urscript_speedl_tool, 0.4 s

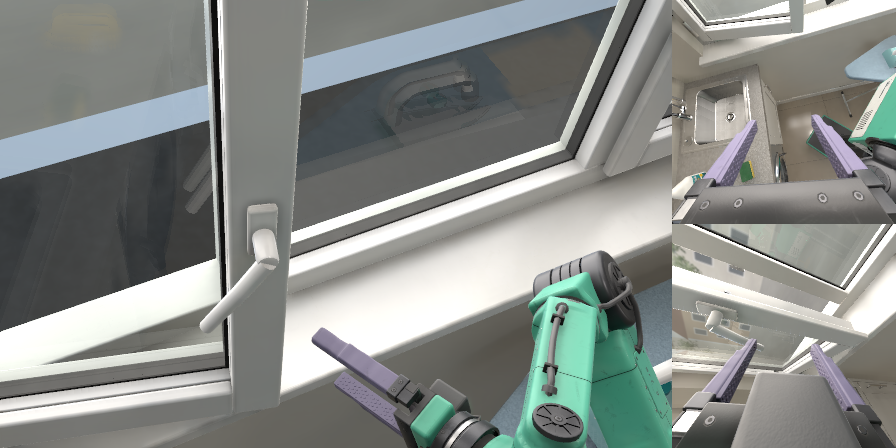R 64 747 408, -70 25 67, 32 95 -1, 80. L 106 727 -24, -28 80 52, 93 11 34, 80. Camera 2154, 7 79 62, 100 -8 0

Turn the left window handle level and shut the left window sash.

speedl(in_tool([-0.081, -0.089, 0.020, -0.02, 0.42, -0.93]), a=5) # right
rq_move(0) # right
speedl(in_tool([0.001, -0.001, 0.001, 0.00, 0.00, 0.00]), a=5) # left
rq_move(0) # left
